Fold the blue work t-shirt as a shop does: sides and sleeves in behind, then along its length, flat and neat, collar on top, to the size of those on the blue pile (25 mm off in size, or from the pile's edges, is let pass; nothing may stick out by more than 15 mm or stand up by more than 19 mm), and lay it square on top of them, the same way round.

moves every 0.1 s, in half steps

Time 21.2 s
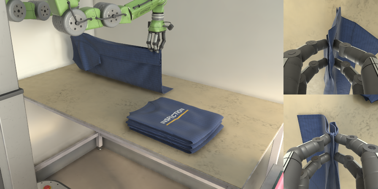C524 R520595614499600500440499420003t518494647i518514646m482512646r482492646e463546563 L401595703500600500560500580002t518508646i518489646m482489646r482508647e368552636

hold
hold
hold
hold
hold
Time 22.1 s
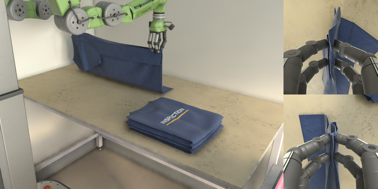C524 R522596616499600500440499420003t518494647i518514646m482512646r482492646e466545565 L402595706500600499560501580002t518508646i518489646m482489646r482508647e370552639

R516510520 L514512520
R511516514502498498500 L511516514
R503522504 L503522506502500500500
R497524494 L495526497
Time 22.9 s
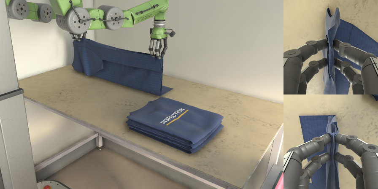C524 R523605618500600500440500420003t518494647i518514646m482512646r482492646e466550565 L403605707500600500560500580002t518508646i518489646m482489646r482508647e370556639

R479504471 L477504474
R476502468 L476502470
R476502466 L476502468
R476502468 L474502468
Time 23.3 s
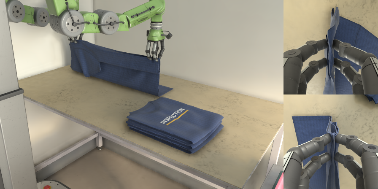C524 R518606611500600500440501420003t518494647i518514646m482512646r482492646e461553560 L399606701500600500560500580002t518508646i518489646m482489646r482508647e366560633

R476504470 L476502470
R479504471 L477504472
R479504473 L479504471
R479504471 L479504473
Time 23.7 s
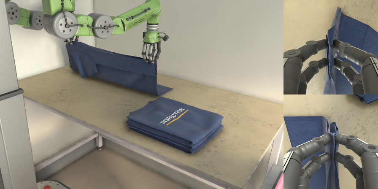C524 R514607605500600500440501420003t518494647i518514646m482512646r482492646e456556555 L394607695500600500560500580002t518508646i518489646m482489646r482508647e363563626

R479502471 L477502472
R477502472 L477502472
R479502475 L479502475
R484500478 L484502478
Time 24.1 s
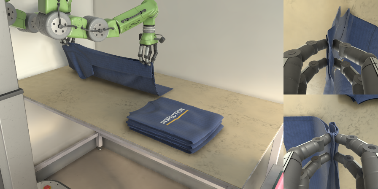C524 R510607600500600500440501420003t518494647i518514646m482512646r482492646e451558550 L390608690500600500560500580002t518508646i518489646m482489646r482508647e360566621

R487500484 L487500482
R492500487 L490500488
hold
R497500496
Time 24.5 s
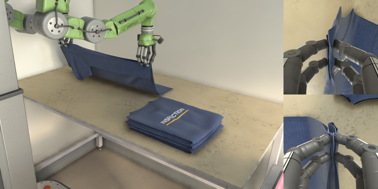C524 R508608597500600500440500420003t518494647i518514646m482512646r482492646e449559548 L388608686500600500560500580002t518508646i518489646m482489646r482508647e358566618

hold
hold
hold
hold
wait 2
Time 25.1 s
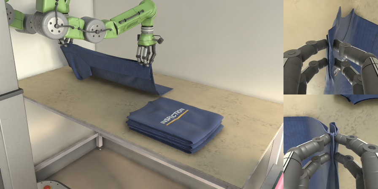C524 R507608597500600500440500420003t518494647i518514646m482512646r482492646e449559548 L388608687500600500560500580002t518508646i518489646m482489646r482508647e358566618

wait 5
R495502493 L495502493
R490506488 L490506488
R487510482 L485510482
R484514476 L482514477
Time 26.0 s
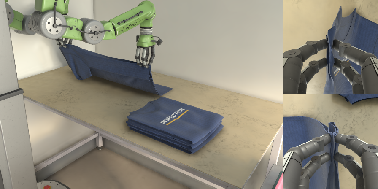C524 R506609595500600500440500420003t518494647i518514646m482512646r482492646e447560546 L386609685500600500560500580002t518508646i518489646m482489646r482508647e357568616

R479518471 L479518473
R479522471 L479522471
R479526473500502500500 L479526471
R479530475 L479530473
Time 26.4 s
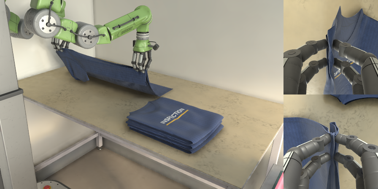C524 R502614589500600500440500420003t518494647i518514646m482512646r482492646e442563542 L382614679500600500560500580002t518508646i518489646m482489646r482508647e354571610

R482532477 L482532477
R484534478 L484534480
R484536478 L484534480
R484536478e483510485 L484536478
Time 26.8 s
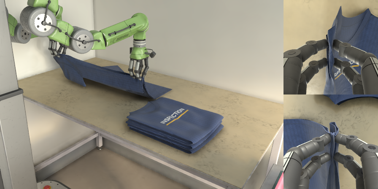C524 R498622585500600500440500420003t518494647i518514646m482512646r482492646e437567538 L379622674500600500560500580002t518508646i518489646m482489646r482508647e351576604

R484534478500500500500e483504487 L484536478
R484534478e483510487 L484534478e494508489
R482534479e490506492 L482534479e487514472
R482534479e481514485 L482532479e493508485
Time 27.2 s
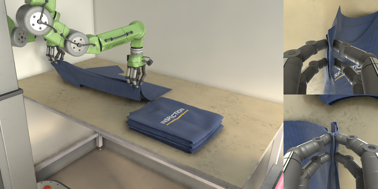C524 R495630580500600500440500420003t518494647i518514646m482512646r482492646e433569534 L375630670500600500560501580002t518508646i518489646m482489646r482508647e349579599

R482532477 L482534477
R481532475 L481532475502500500500
R481530473 L479530473
R479528473 L479528473
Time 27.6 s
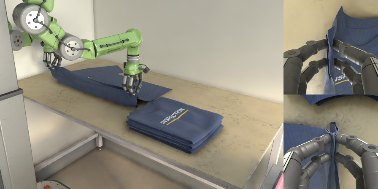C524 R491637575500600500440500420003t518494647i518514646m482512646r482492646e428572530 L372637665500600500560500580002t518508646i518489646m482489646r482508647e346581592

R481522475 L481522475
R484518478 L482518477
R485514482 L485514484
R490510488 L490510488
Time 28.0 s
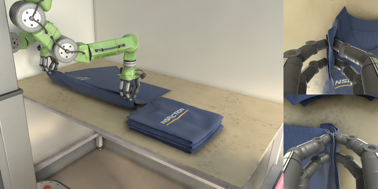C524 R488642571500600500440500420003t518494647i518514646m482512646r482492646e424573527 L368642660500600500560500580002t518508646i518489646m482489646r482508647e344582587

R495504493 L495504493
hold
R500498498
hold
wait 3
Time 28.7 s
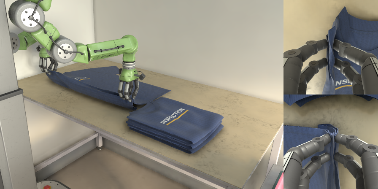C524 R487642570500600500440500420003t518494647i518514646m482512646r482492646e423573527 L368642659500600500560500580002t518508646i518489646m482489646r482508647e344582586

R497502496 L497502496
R495506493 L495506495
R494512489 L492510491
R492514487 L490514488
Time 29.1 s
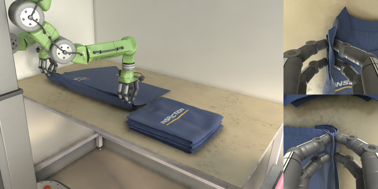C524 R487644569500600500440500420003t518494647i518514646m482512646r482492646e423574526 L367644658500600500560500580002t518508646i518489646m482489646r482508647e344583585

R487518486 L487518484500500498500
R487520484 L487520484
R487520482 L487520484
R500498498 L500498498
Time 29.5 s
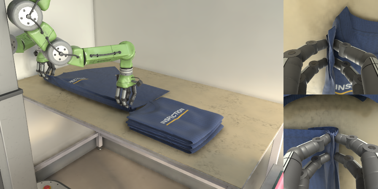C524 R484648566500600500440500420003t518494647i518514646m482512646r482492646e420575525 L365648655501600500560500580002t518508646i518489646m482489646r482508647e343583581

L503490506
R503494504
hold
hold
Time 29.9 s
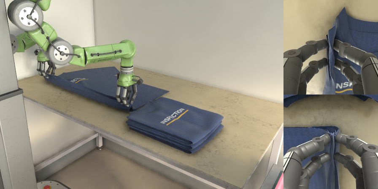C524 R485647567500600500440500420003t518494647i518514646m482512646r482492646e421574525 L365647656500600500560500580002t518508646i518489646m482489646r482508647e343583582

hold
hold
Rt500524485i500467481m500466480
Rt500516490i500474487m500474486r500525485 Lt500484491i500526486m500526485r500473484
Rt500492499i500499498m500499498r500499497 Lt500507499i500500497m500500497r500500496
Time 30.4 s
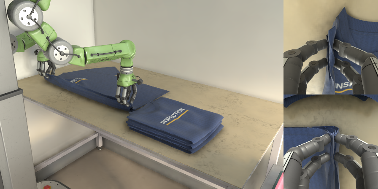C524 R485647567500600500440500420003t518494646i518514646m482512646r482492646e421574525 L365647656501600500560500580003t518508646i518489646m482489646r482508647e343583582

Rt500471501i500523501m500524501r500472501 Lt500524501i500474501m500474501r500528500
Rt500466500i500531501m500531500r500465500 Lt500530501i500467501m500467501r500535500
Rt500472499i500528501m500528500r500469500 Lt500528500i500470501m500470500r500533500
Rt500488499i500514500m500514500r500485499 Lt500514500i500486500m500486500r500515500
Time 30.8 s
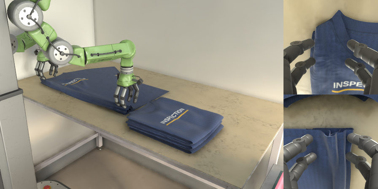C524 R485647567500600500440500420063t518460647i518539647m482538647r482461647e421574525 L365647656501600500560500580061t518538647i518461647m482461647r482539647e343583582

Ri500504500 Lt500505500m500496500
Rm500501500
Lr500499500
Rt500501500
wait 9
R500500500 L500500500
R503500504 L503500504 B498500500
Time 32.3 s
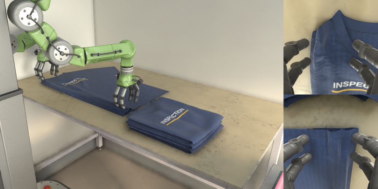C524 R485647567500600500440500420070t518457646i518543647m482543646r482457646e421575525 L365647656501600500560500580070t518543647i518457647m482457647r482543647e343583582

R506500509 L507498507 B494500500
R510498512 L510498512 B491500500
R511496514 L511498514 B489500500
R513498516 L513498516 B487500500
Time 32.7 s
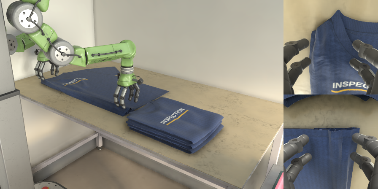C524 R485647567500600500440500420070t518457646i518543647m482543646r482457646e421575524 L365647656500600500560500580070t518543647i518457647m482457647r482543647e342583583

R513500518 L515498518 B486500500
R516498520 L513498518 B487500500
R513498518 L513500518 B489500500
R510500512 L511500514 B491500500
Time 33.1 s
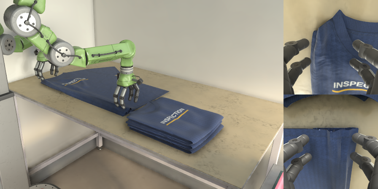C524 R485647567500600500440500420070t518457646i518543647m482543646r482457646e422575523 L365647656500600500560500580070t518543647i518457647m482457647r482543647e340583583

R505500507 L508500509 B494500500
R503498504
hold
hold
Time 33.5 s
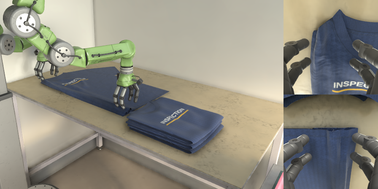C524 R485647567500600500440500420070t518457646i518543647m482543646r482457646e422575522 L365647656501600500560500580070t518543647i518457647m482457647r482543647e340583583

R500500500
L498498498
hold
hold
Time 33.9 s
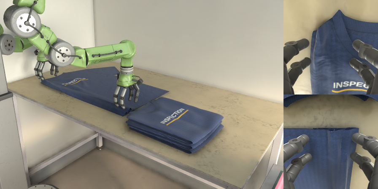C524 R485647567500600500440500420070t518457646i518543647m482543646r482457646e422575522 L365647656501600500560500580070t518543647i518457647m482457647r482543647e340583583

hold
hold
R503492504 L505490503
R508482511 L510480508
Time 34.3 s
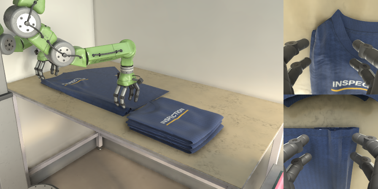C524 R485646567500600500440500420070t518457646i518543647m482543646r482457646e423575522 L366646657501600500560500580070t518543647i518457647m482457647r482543647e340583584

R513470518 L515470518
R516464524 L520466523
R524464532 L526464532
R529468538 L529468538
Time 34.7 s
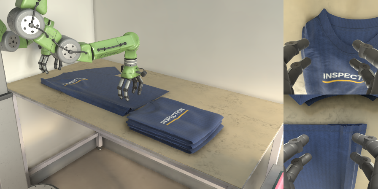C524 R490639574500600500440500420070t518457646i518543647m482543646r482457646e427573526 L371639663501600500560500580070t518543647i518457647m482457647r482543647e342581590

R532474543 L534474543
R534480545 L536480546500500502500
R536486546 L539484550
R539488550 L539488550
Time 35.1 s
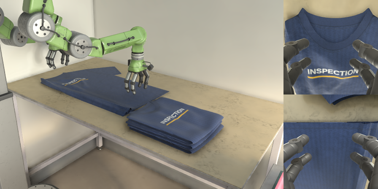C524 R497635584500600500440499420070t518457646i518543647m482543646r482457646e437571534 L379635674499600500560501580070t518543647i518457647m482457647r482543647e348578602

R539490550 L539490552
R539490550 L539492552
R537494550 L539494550
R537498548 L539500550
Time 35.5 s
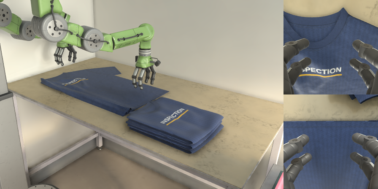C524 R506634596500600499440499420070t518457646i518543647m482543646r482457646e447567544 L388634686499600499560501580070t518543647i518457647m482457647r482543647e355574614

R536506546 L539506548
R536510546 L536510546
R532514541 L534514543
R527514536 L529514538
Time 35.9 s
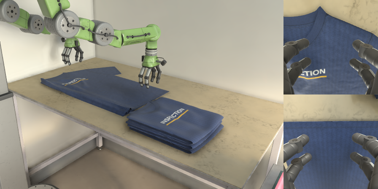C524 R514637606499600499440499420070t518457646i518543647m482543646r482457646e456563554 L396637696499600499560501580070t518543647i518457647m482457647r482543647e361568626

R521512525 L519512527
R513508516 L511508516
R505504507 L505502507
L500498500
